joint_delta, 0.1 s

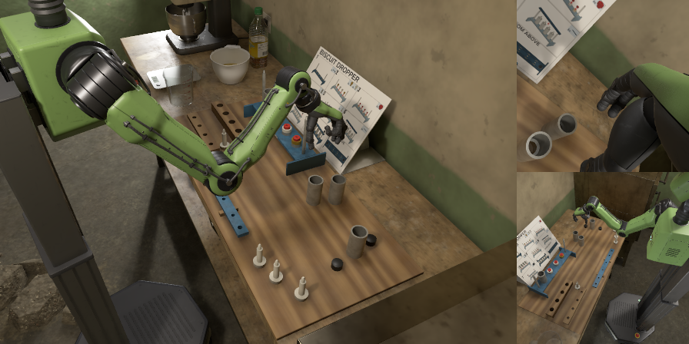R joints 31 15 102 -100 3, 583 -293 259, -7 -18 -98, 98 -19 -4, 63, tips 15 8 124, 24 86 126, 6 86 125, -10 41 66. Torso joints 887. Base. Camera -117 -927 969, 45 60 -66, 80 -60 0

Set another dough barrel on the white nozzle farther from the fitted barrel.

R500500500500500499t500501500i500500500r500500500 B500500464
